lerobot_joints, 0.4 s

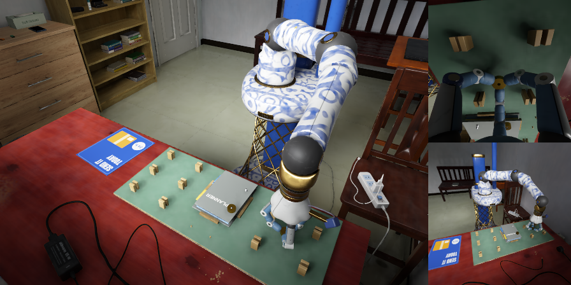R joints -48 78 -57 58 61 70 35, 616 257 787, 0 1 -100, 81 -59 0, 18, tips 0 -18 132, 14 8 132, -15 9 132. Torso joints 522. Base. Camera 1037 323 1377, -67 -42 -61, -52 86 -2
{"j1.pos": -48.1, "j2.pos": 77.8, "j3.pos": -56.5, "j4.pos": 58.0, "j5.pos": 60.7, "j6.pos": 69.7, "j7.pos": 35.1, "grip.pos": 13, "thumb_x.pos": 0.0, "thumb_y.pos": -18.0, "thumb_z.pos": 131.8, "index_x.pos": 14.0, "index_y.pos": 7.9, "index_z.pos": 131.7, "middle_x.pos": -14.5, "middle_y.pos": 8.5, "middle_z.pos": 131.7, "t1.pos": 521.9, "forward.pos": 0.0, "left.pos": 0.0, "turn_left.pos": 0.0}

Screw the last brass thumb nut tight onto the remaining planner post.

{"j1.pos": -48.6, "j2.pos": 71.9, "j3.pos": -52.5, "j4.pos": 65.5, "j5.pos": 55.2, "j6.pos": 66.4, "j7.pos": -6.8, "grip.pos": 2, "thumb_x.pos": 0.0, "thumb_y.pos": -12.1, "thumb_z.pos": 128.8, "index_x.pos": 5.5, "index_y.pos": 2.9, "index_z.pos": 126.2, "middle_x.pos": -6.0, "middle_y.pos": 3.5, "middle_z.pos": 126.2, "t1.pos": 521.2, "forward.pos": 0.0, "left.pos": 0.0, "turn_left.pos": 0.0}
